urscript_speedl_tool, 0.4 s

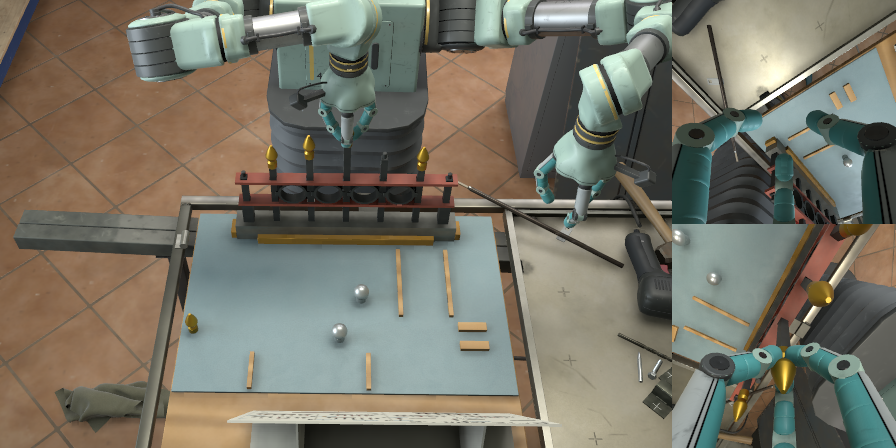R 20 900 938, -1 100 1, 1 -1 100, 7, tips 0 -11 145, 8 5 145, -12 7 145. L 371 912 795, 0 100 0, -8 0 -100, 46, tips 0 31 147, 27 -15 147, -27 -15 146. Base. Camera 1186, 0 77 64, 100 0 0

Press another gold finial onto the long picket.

speedl(in_tool([0.000, 0.001, 0.006, 0.00, 0.00, 0.00]), a=5) # right
rq_move(238) # right
set_thumb([0.000, -0.067, 0.041]) # right
set_index([0.077, 0.045, 0.066]) # right
set_middle([-0.080, 0.046, 0.061]) # right
speedl(in_tool([0.000, 0.000, 0.000, 0.00, 0.00, 0.00]), a=5) # left
rq_move(172) # left
set_thumb([0.000, 0.000, 0.000]) # left
set_index([0.000, 0.000, 0.000]) # left
set_middle([0.000, 0.000, 0.000]) # left
set_base([0.000, 0.000, 0.000])
